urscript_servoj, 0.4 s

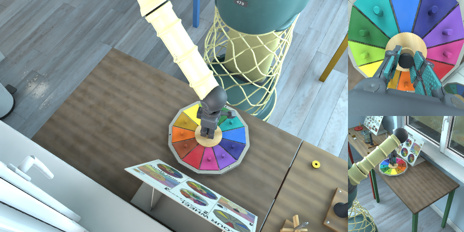R joints 118 3 47 100 -62 -49 153, 666 129 872, 0 0 -100, 97 22 0, 30. Torso joints 640. Camera 1171 336 1977, -39 -28 -88, -53 85 -4
servoj([2.0538, 0.0534, 0.8207, 1.7530, -1.0888, -0.8515, 2.6680])
rq_move(186)
set_torso([0.640])

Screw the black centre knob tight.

servoj([2.0550, 0.0494, 0.8208, 1.7530, -1.0872, -0.8505, 2.6728])
rq_move(149)
